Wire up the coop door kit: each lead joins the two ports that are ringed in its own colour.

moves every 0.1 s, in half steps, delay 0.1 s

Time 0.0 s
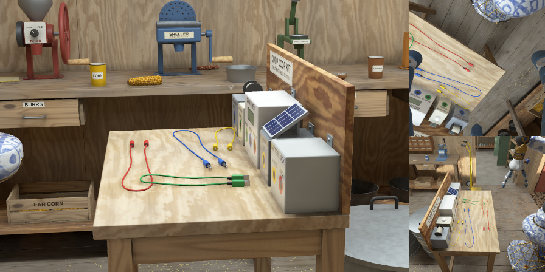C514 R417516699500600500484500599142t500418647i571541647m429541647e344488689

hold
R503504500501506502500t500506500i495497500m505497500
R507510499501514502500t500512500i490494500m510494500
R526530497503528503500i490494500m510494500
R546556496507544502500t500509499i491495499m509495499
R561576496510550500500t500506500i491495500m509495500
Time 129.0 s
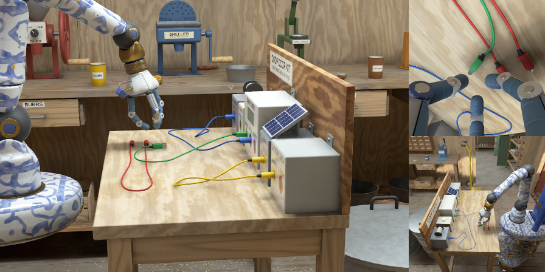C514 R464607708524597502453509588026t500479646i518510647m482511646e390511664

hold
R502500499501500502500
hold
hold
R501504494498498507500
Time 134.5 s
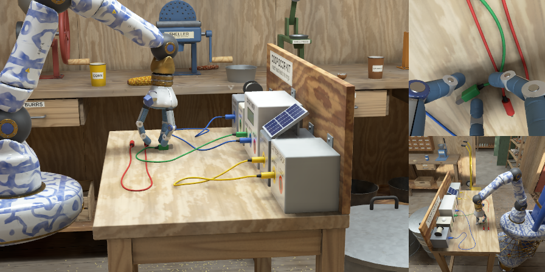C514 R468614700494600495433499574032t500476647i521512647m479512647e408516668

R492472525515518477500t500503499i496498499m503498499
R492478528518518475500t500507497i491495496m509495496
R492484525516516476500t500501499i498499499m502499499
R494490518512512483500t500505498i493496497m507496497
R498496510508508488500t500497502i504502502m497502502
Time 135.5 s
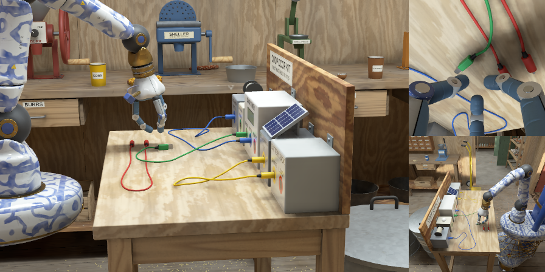C514 R467609707518598510446501584024t500480646i517510646m483510646e393511664

R503504495500506497500t500498500m498501500
R505512491501510494500
R507522486504518492500
R507532486505524491500
R507538486504520492500
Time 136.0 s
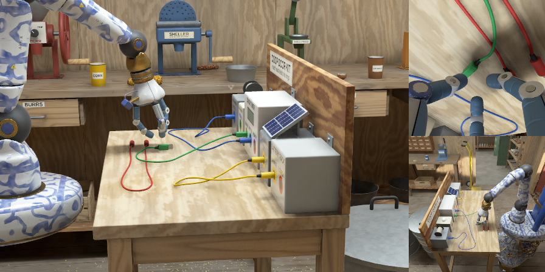C514 R468613705524597510456502590029t500478646i519511646m481511646e392511664

R505540491501512494500
R503532495500506497500
R502520499t500502500i498499500m502499500
R502510499t500503499i498498500m503498499
R502510499t500508497i493495497m510494495
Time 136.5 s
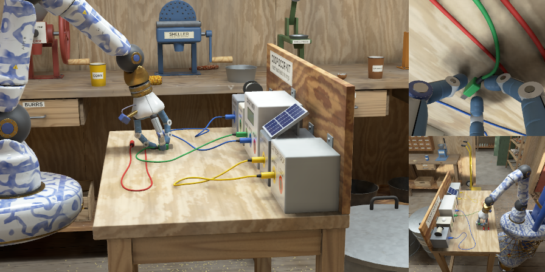C514 R469620703528596509464502593023t500479646i514509644m482511646e395512665

Rt500514494i486491493m518490490
R503506500t500514494i487491493m518490490
R501506502t500517492i483489489m517489489
R501508502t500516491m511490492
Rt500517491i485489489m514489490
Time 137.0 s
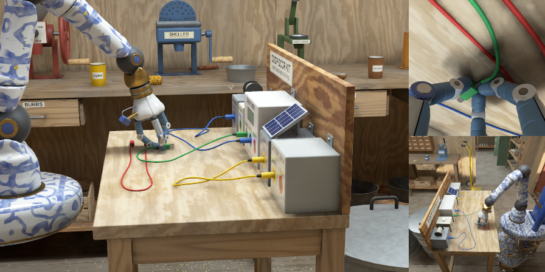C514 R469621703528596508464502593007t500484644i507506642m494506641e396512665

R500508500
hold
hold
R500502503
R500494503
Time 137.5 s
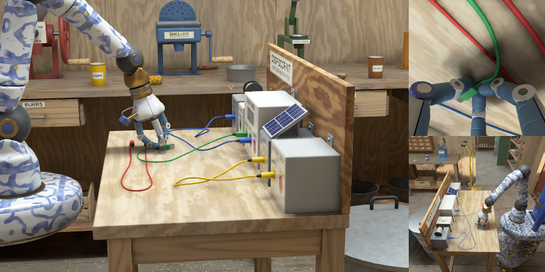C514 R469621703528596508464503593006t500485644i507506642m494507641e396512665

R500478500
R500464500t500515493i488491491m511491492
R500462500t500511496i492493495m507493496
R500466500
R500474500t500512495i491492495m507492495
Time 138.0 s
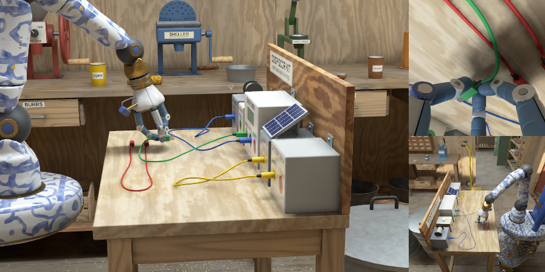C514 R469613703528596509464502593007t500484645i507507642m494507642e391511664

R500484500t500513494i490492494m508492494
hold
R500498500
hold
hold
R500496500496500498500
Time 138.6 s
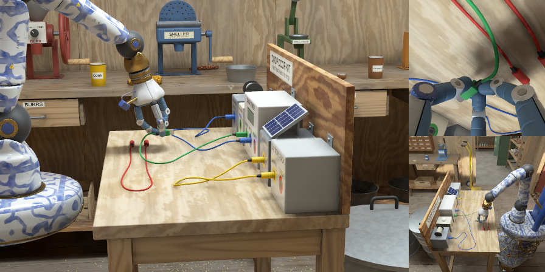C514 R469611703528596508464502593007t500484645i507507643m494507642e390511663

R501492502488502495500
R508490506480502491500
R516488510470502486500
R526490515460502484500
R532492520455502480500t500516492i487490491m511490492
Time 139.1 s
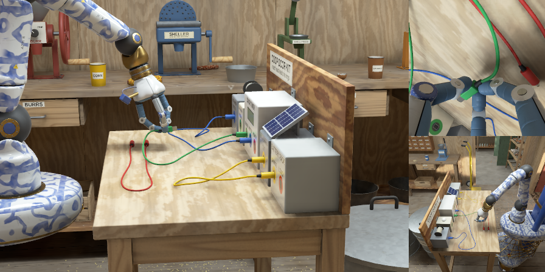C514 R472609704536593490466523591007t500484645i507507643m494507642e392511665

R542494522451500478500t500518491i485489489m513489490
R546496524449500480500t500519490i483488487m516488488
R549500524448500481500
R552504525446500482500t500519490i483487487
R553508523445498483500
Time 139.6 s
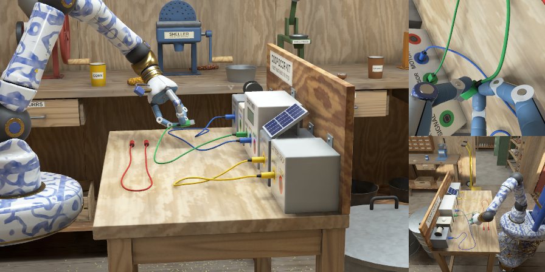C514 R485607709551571451474567570006t500485645i507507643m495507642e410519682

R555510522445498483500
R556512521444498486500
R559516521444496489500
R559518518447496489500
R557520515450496492500
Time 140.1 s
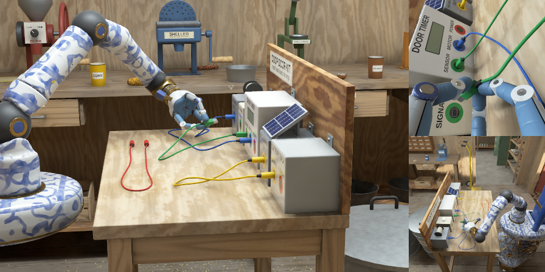C514 R503609715559527424485596522006t500485646i507507643m495507642e427546709

R549522512456498495500
R538520508468498496500
R525516502477498498500
R516510500486498499500t500517491i485489489m513489490
R508506501t500515492i487490491m511490492
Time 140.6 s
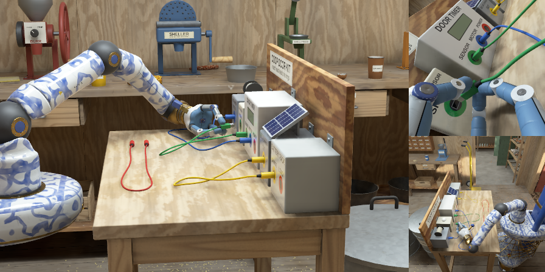C514 R512612718560503420488599495006t500485646i507507643m494507642e432563717

Rt500514494i489491493m509491494
Rt500516492i487490491m512490492
Rt500518490i484488488m514488489
Rt500521489i481486486m517487487
R504502502
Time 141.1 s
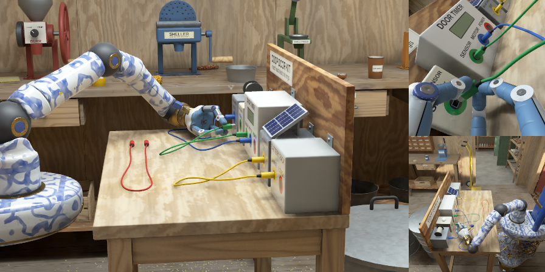C514 R513613718561503421487599495006t500485646i507507643m494507643e432563717

R508500504497500500500
R509500505t500521488m517486486
R509502505498502501500
R508502504
R507502502
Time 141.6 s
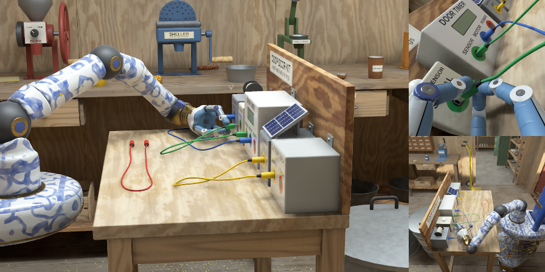C514 R515613719561503421486599494006t500485646i506507644m494507643e433565717

R507502499499500498500
R507502499
hold
R504502499
R506502498
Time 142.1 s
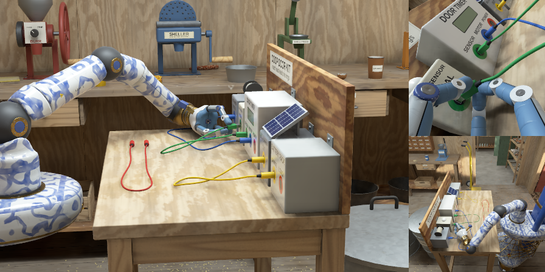C514 R516613719561504421486599494006t500485646i506507644m494507643e433566717

R504502499
R501502502
R501502507
R500500510499496498500
R500500510499488498500
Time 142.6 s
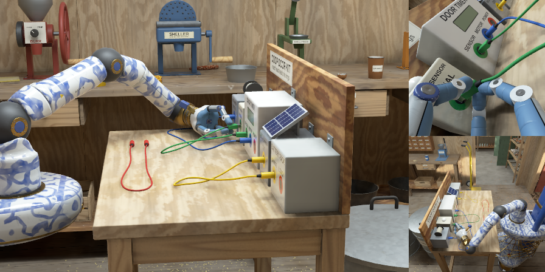C514 R517613720562504421486599494006t500485646i507507644m495507643e433566718

R499500508499484498500
R500500510499482498500
R502500509499478498500
R502502509499476498500
R502502509499484498500
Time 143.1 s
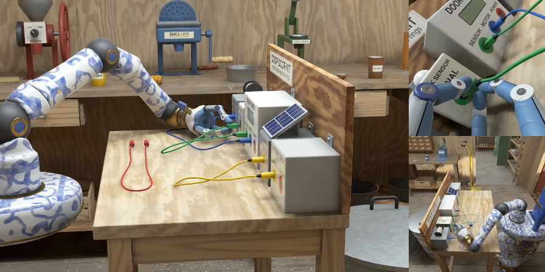C514 R516613720572503431488599492007t500485646i509506645m497507642e431560716

hold
Ri478486484
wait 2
R505502512499504498500
R506500513500512500500
R506502513498512501500
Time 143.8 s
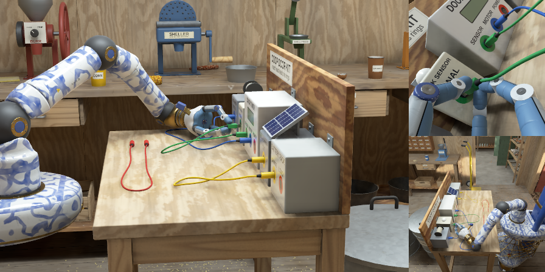C514 R516613721573503431488599492007t500485647i510506645m497507642e430559716

R506500511499510498500
R506500511499508498500
R508502509499506498500
R508500506
R509500505
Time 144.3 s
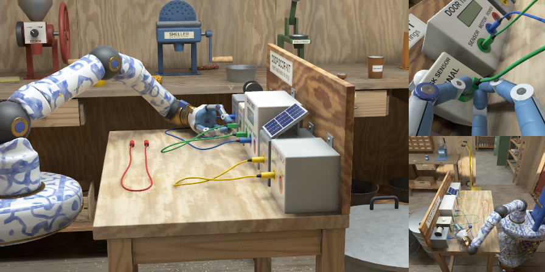C514 R516613722564503424487599494006t500485646i510506645m498507642e432566719

R511502504
hold
R509500505
hold
Rt500525485i473485479m517484484
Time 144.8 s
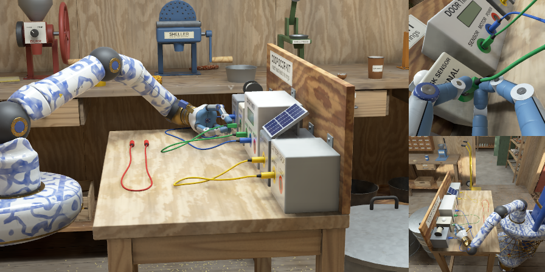C514 R516613722564503423487599494007t500485646i510506645m499507641e432566719

R512502505t500528482i470483474m520482480
R515502506t500529481i469482473m521482479
R519502505
R522502505i468482473
R525502505
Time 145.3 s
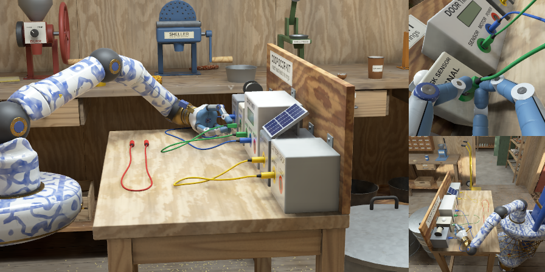C514 R517613722564503423487599494007t500485646i512506645m501507641e432567719

R528502505
R531502506
R534502506
hold
hold
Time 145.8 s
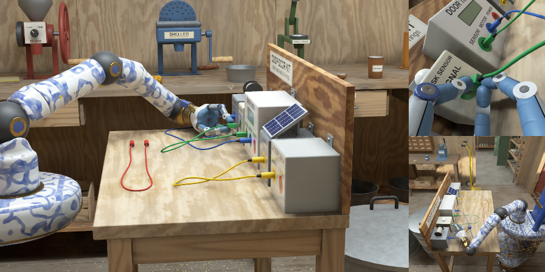C514 R518612724564503423488599494008t500489644i516504646m506506638e433570719

R523506496t500524484i462483471m512484484
Rt500520487m502496498
Rt500516490i469481476m492504510
Rt500513493i473483481m488506513
R517506496t500510495i477485486m488507511
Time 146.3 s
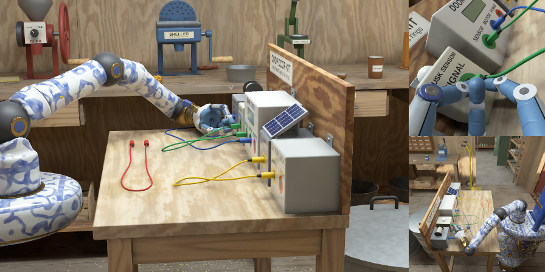C514 R519612724564502423488599493010t500493643i513510647m514492629e433570719

R523506496t500507497i482487490m489506509
R529508497t500504499i486490494m487507510
R529508494t500503500i488491496m486506511
R525508490m488505509
R521502485i484492494m492502506
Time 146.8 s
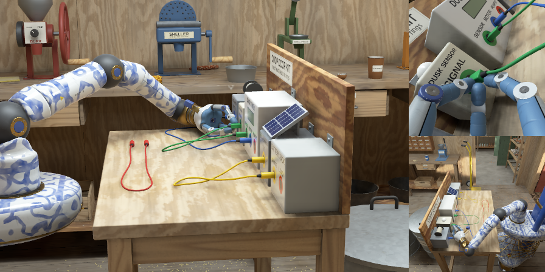C514 R522613725565504424487599493003t500489646i511509648m503500639e434571719

R513500484t500507497i490492494m495501503
R511498485t500507497i489491493m496500502
R511496488t500508496i488490492m497500501
R511498491t500509496i487489492m498499501
R509500492t500505498i492492495m494501504
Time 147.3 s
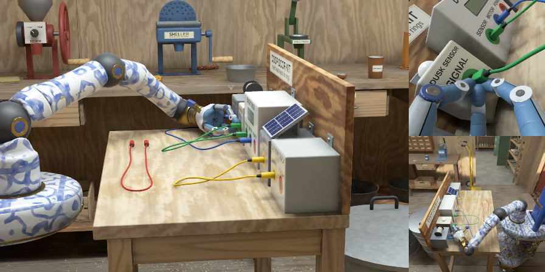C514 R522613725566503425487599493001t500491646i510510648m503501639e434571719

Ri492491495
R509502490t500505498i491490494m496500504
Rt500506497i490490493m497499503
hold
R509502490t500505498i492491495m494501504
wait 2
R503502495
R499500498t500504498i492492495
R499500498t500501499i496494496m490503505
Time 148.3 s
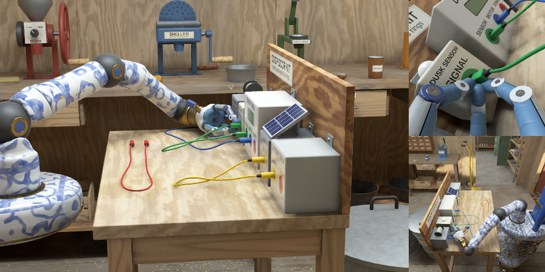C514 R522613725566503425487599493002t500490646i510510648m503501639e434571719

Rt500494500i503498498m484507506
Rt500490501i508501499m480509507
Rt500489501m480510507
Rt500491501i508501501m479510507
R504502499t500497500i507500500m477509506
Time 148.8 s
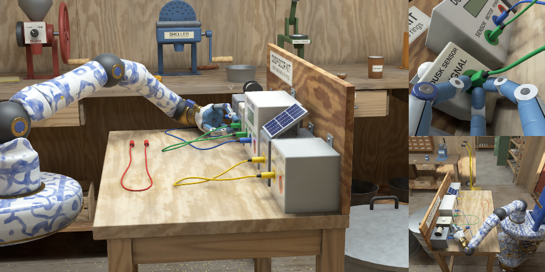C514 R521613725565503424487599493014t500480647i515511646m496505642e433571719

Rm475509507
R504502499i504499500m473509507
R495502494498500501500t500501500i502499500m472509507
R484502487497500503500i499499500m471509507
R479502481496500501500i498500500m474507505e497474490
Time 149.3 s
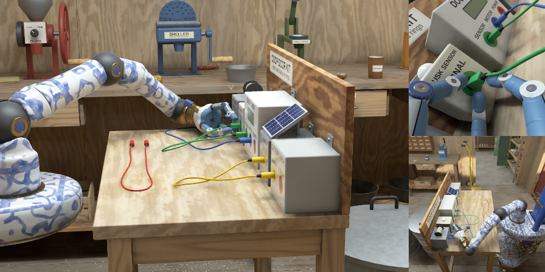C514 R520613724566503425487599492025t500478647i521511647m488510644e433569719

R478502482497500500500t500503500i497500500m492501502
R487502487498500501500t500505500i495499500m505498499
Rt500505500i496498500m510497498
Rt500505500i496498500m510497498
R500500500t500505500i496497500m508497499
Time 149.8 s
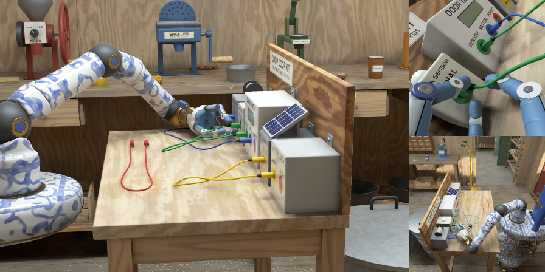C514 R516613721566503425485598491025t500484647i516510647m476512647e432563717

R503500500t500501500i496497500
R506500501i496497500m505497500
Ri495497500m505497500
Rm505497500
Rt500499500m505497500
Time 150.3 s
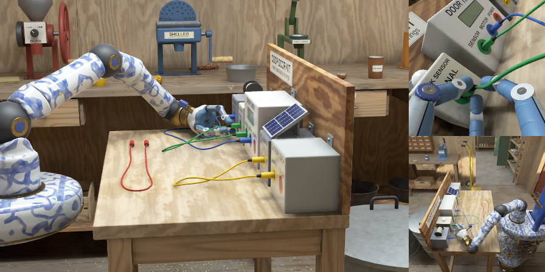C514 R516613721566503425485598491015t500486647i512507647m484509647e432564717

Rm505497500
Rt500501500i498499499m502499499
R506500501t500511495i486492492m513493492
R508500501t500521488i474485480m525486481
R511502501t500528481i466481468m533480470
R517502502i469481470m528481473
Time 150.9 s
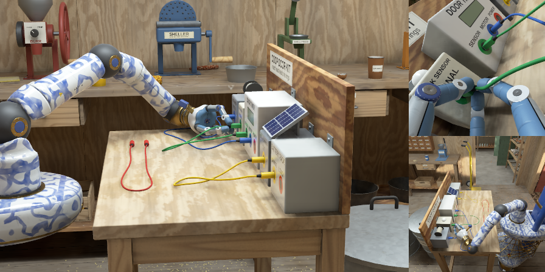C514 R517613721566503425485598491003t500488645i506504645m495507643e432565717

R520502502t500526483m525481476
R523502502
R525504502m523480477
R528504503
R529506504
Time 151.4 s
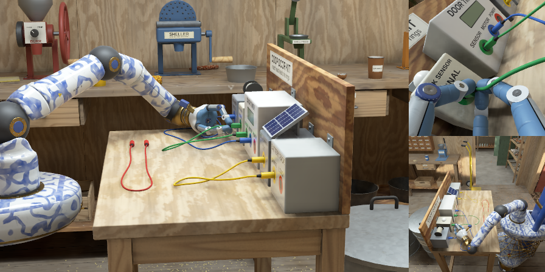C514 R517612721565502424486599491002t500490644i507504645m498509642e433566718

R528506503
hold
Rt500521487m518479480
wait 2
R528510505
R526512507
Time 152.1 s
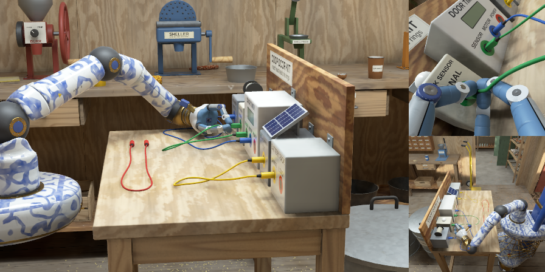C514 R517612721565501424487599490001t500493642i507503645m502509641e433566718

R527514504
R528514500
R529510497
R529508497
R528506500
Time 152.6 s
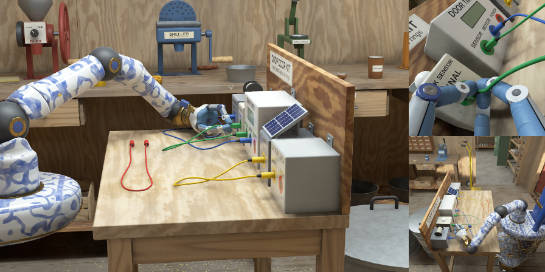C514 R517612721566501424487599490000t500493642i507503645m502509641e433566718

R527504504
R526506507
R526510507
hold
R527514504
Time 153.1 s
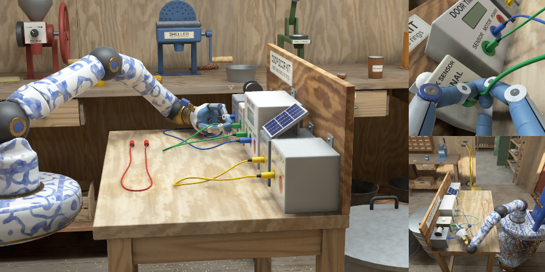C514 R518611721565501424487599490000t500495640i506500644m506511640e433566718

hold
Rt500516491i472487475m512479484
Rt500513494i475489480m508481488
Rt500509497i479491486m503483493
Rt500505499i484494490m499486496
R528514505t500502501i489497494m494489500
R529516507t500498503i494500498m490491503
R527514501t500502500i491500496m491491502
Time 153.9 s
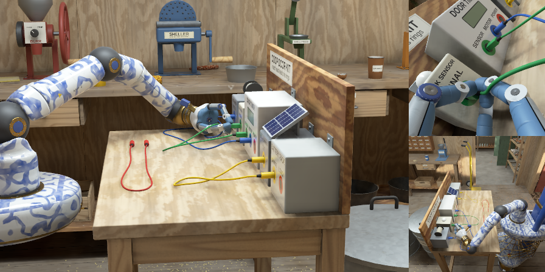C514 R518612721566502425487599490004t500491643i508500645m506511640e433567718

R523510496t500506497i486501495
R522506495t500509496i484500494m492491502
R522502495i483499494m493491502
R520500496t500510496i482499493
R520498502t500511495i481498492m494490501
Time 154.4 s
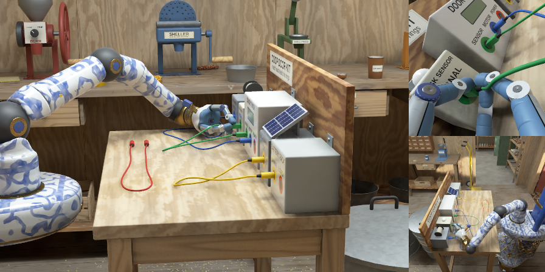C514 R519612721566503425485598491009t500488646i513498646m507510639e433566718

R518500506t500511495i480497491m495489500
R518504506t500511494i478496490m496488499
R518506503
Rt500513493i476495488m498487498
R517506502
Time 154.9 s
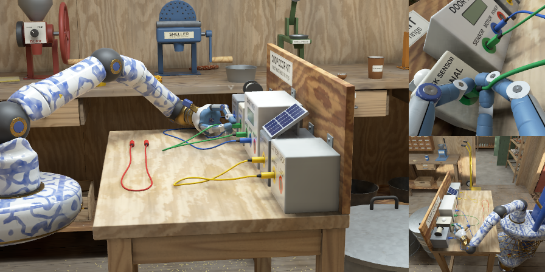C514 R519612721565502424486599490009t500488645i513498646m507510638e434567718

Rt500515492i475494486m499486496
Ri474494486m500486496
R518506503t500516491i473494484m501485495
Rt500517491i472493484m502485495
Rt500518490i471493483m503484494
R511504501t500519489i470492482m503484493
R506502501i470492481m504484492
R501502502t500517490i473493484m502485494
R498502501t500516492i475494486m501486496
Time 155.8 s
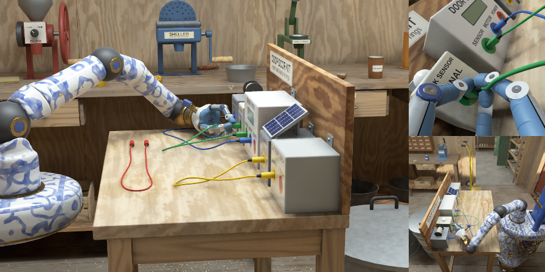C514 R519612721566502425486599491007t500488645i512498645m507509638e433566718

Rt500515492i476495487m500487496
R500502500i477496488m500487497
Rt500514493i478496488m500488497
R501502502m500488497
Ri479496489
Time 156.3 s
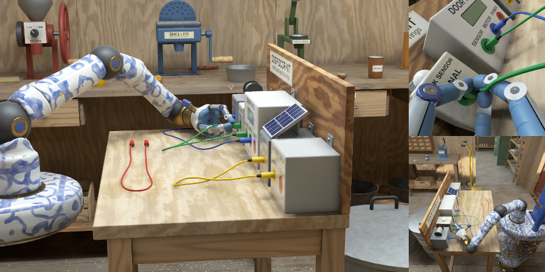C514 R518612721566502425486599490006t500488646i510498645m505509639e433565718

hold
Ri481496489m501490497
Rt500508495i487499493m497493500
Rt500498498i499506498m487499504
Rt500492501i508512501m479503507
Rt500491501i510513501m477504507
Rt500491502i511511502m475504508
Rt500496500i505505501m487501503
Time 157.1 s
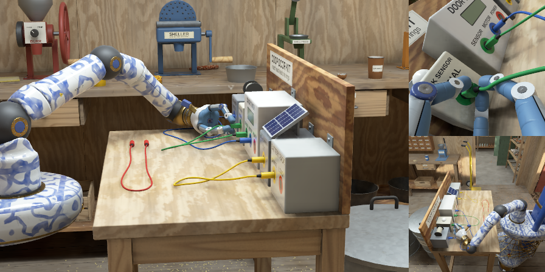C514 R519612721566503425485598491016t500482646i514507646m491511644e433565717

Rt500499500m496499501
R498500501t500501500i499500500m501498500
R497500503m502498499
R492502506
R483502514
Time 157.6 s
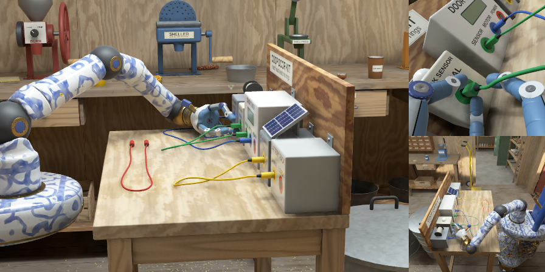C514 R518612722566503425485598491028t500478647i519511647m481511646e432565718

R474500522
R461498535
R455496543t500501500
R459490532504498499500i499499500
R466482515510492500500
